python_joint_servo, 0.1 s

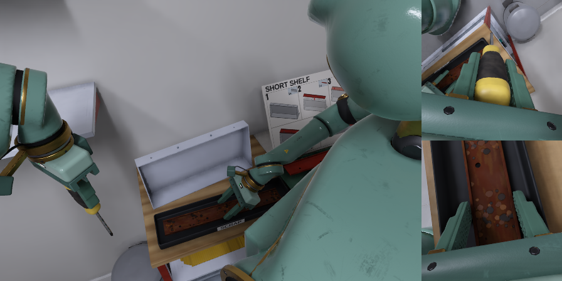R joints 55 42 -99 108 -154 32 13, 378 -50 870, 28 62 -73, 92 -40 1, 52. L joints 107 58 -83 115 -122 129 122, 396 265 1212, 0 0 -100, 95 32 0, 29. Torso joints 422. Base. Camera 25 242 1568, 61 -45 -66, -64 -77 -7
right.servo_j([0.969, 0.732, -1.728, 1.890, -2.690, 0.556, 0.223])
right.gripper.move(0.052)
left.servo_j([1.862, 1.008, -1.454, 2.006, -2.137, 2.255, 2.123])
left.gripper.move(0.029)
torso.move(0.422)
base.move(0.000, 0.000, 0.000)

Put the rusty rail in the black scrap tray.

right.servo_j([0.958, 0.733, -1.720, 1.895, -2.718, 0.567, 0.227])
right.gripper.move(0.067)
left.gripper.move(0.000)
